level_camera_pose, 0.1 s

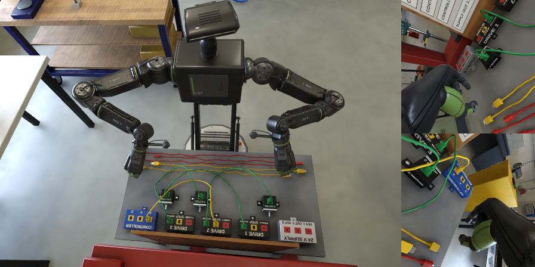R -364 1016 365, -38 92 9, -14 4 -99, 16, tips 14 25 124, 15 69 125, 6 44 74, -10 40 66, -21 39 60. L 280 994 347, 39 92 -2, 12 -3 99, 16, tips 15 -25 124, 15 -69 125, 6 -43 74, -10 -40 66, -21 -39 60. Base. Camera 1137, -7 88 47, 100 8 0
R409754341462592509486504401016t500500500i500500500m500500500r500500500l500500500 L570748337539592498512497599016t500500500i500500500m500500500r500500500l500500500 B500500500

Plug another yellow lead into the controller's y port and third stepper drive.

R409757348447584511488505401016 L573754339554584497511496599016t501500501i499500499
